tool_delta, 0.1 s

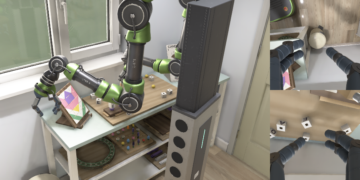R -43 894 1720, -30 93 19, -56 -1 -83, 37, tips 0 -28 145, 12 27 146, -12 27 147. L -371 737 1078, 0 100 0, -88 0 -47, 43, tips 0 31 145, 12 -30 146, -12 -30 146. Base. Camera 1075, 2 49 87, 100 -3 0

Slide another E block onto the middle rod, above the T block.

R489479565493499482501t500500500i500499500m500500500 L500500500500500500501t500500501i500501500m500501500 B500500500
